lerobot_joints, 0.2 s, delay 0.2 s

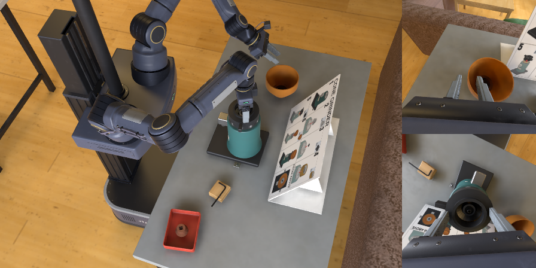R joints 11 58 68 83 116 -93 -141, 493 -41 254, 0 1 -100, -38 92 1, 88. L joints 60 46 58 118 51 -40 85, 543 309 146, 71 6 -70, 9 -100 0, 32. Torso joints 539. Base. Camera 714 -918 1503, -22 50 -84, 96 28 -9
{"right_j1.pos": 11.3, "right_j2.pos": 57.8, "right_j3.pos": 68.2, "right_j4.pos": 82.6, "right_j5.pos": 116.4, "right_j6.pos": -93.1, "right_j7.pos": -141.3, "right_grip.pos": 80, "left_j1.pos": 59.6, "left_j2.pos": 46.3, "left_j3.pos": 57.7, "left_j4.pos": 117.8, "left_j5.pos": 51.0, "left_j6.pos": -40.5, "left_j7.pos": 84.7, "left_grip.pos": 29, "t1.pos": 539.0, "forward.pos": 0.0, "left.pos": 0.0, "turn_left.pos": 0.0}

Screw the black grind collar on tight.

{"right_j1.pos": 11.3, "right_j2.pos": 57.7, "right_j3.pos": 68.1, "right_j4.pos": 82.9, "right_j5.pos": 116.1, "right_j6.pos": -93.1, "right_j7.pos": -142.0, "right_grip.pos": 44, "left_j1.pos": 59.6, "left_j2.pos": 46.3, "left_j3.pos": 57.7, "left_j4.pos": 117.8, "left_j5.pos": 51.0, "left_j6.pos": -40.5, "left_j7.pos": 84.7, "left_grip.pos": 29, "t1.pos": 539.0, "forward.pos": 0.1, "left.pos": 0.0, "turn_left.pos": 0.0}
